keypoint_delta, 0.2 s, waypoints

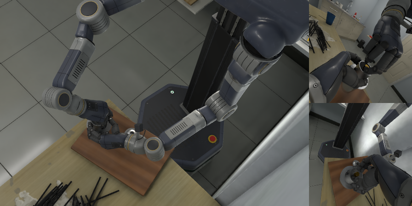R -102 1195 542, 0 100 0, 98 0 18, 21, tips 15 29 125, 24 64 125, 6 65 125, -10 40 66, -21 39 60. L -99 1233 539, -48 31 82, 86 0 50, 50, tips 15 -14 125, 24 -79 126, 6 -80 125, -10 -42 56, -22 -42 51. Base. Camera 1363, 8 89 45, 100 -9 0

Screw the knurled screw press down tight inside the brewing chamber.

R500508502509500502491500498t500505500i500496500m500495500r500500499l500500500 L500499501488502492512502506t501480497i499512498m500510498r500500500l500500500 B499500500
